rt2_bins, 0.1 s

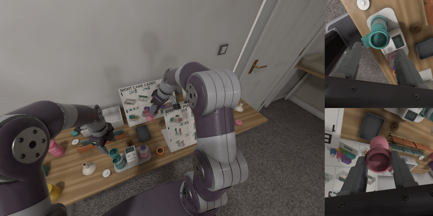R 468 -171 320, 21 31 -93, -56 81 15, 42. L 393 92 250, 0 0 -100, 81 -58 0, 58. Base. Camera 17 -31 811, 65 -26 -71, -38 -93 0

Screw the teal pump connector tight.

0 125 131 124 118 123 166 167 128 128 128 128 128 128 98 128 128 128
